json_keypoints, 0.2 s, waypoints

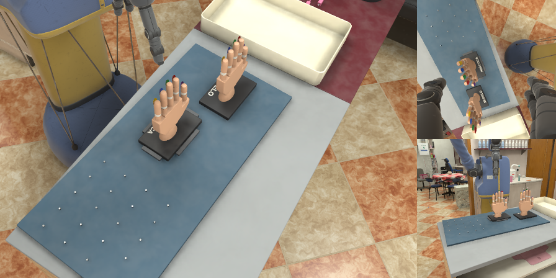R 577 -46 365, 1 -1 -100, -99 14 -1, 152, tips 0 -92 176, 15 91 178, -15 91 178. Camera 1225 -416 1101, -37 36 -85, 63 78 6
{"arm": {"points": [576.2, -44.6, 484.8, 662.4, -57.2, 365.5, 491.6, -33.9, 364.1], "thumb": [0.0, -92.2, 176.4], "index": [15.2, 90.6, 178.3], "middle": [-15.2, 90.7, 178.2]}}

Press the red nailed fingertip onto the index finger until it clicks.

{"done": true}
